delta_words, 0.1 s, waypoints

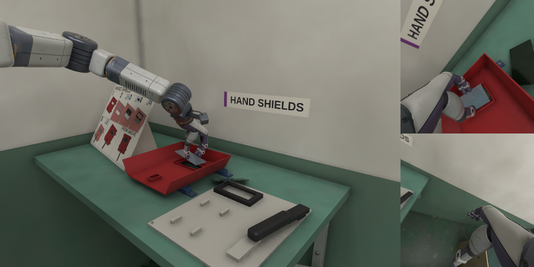R 233 13 182, 0 100 0, 89 0 45, 96, tips 15 -12 123, 21 106 124, 4 106 125, -13 107 122, -28 104 102. L -29 306 837, -21 97 9, -68 -7 -73, 35, tips 14 -22 124, 24 -71 126, 7 -73 126, -10 -42 56, -22 -42 51. Base. Camera 363, 0 27 96, 100 1 0

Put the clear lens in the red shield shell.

R right 0 L down 9 near 1 ccw 1 close 14t502489498i500504499m500507498r500501501l500500500 B500500500
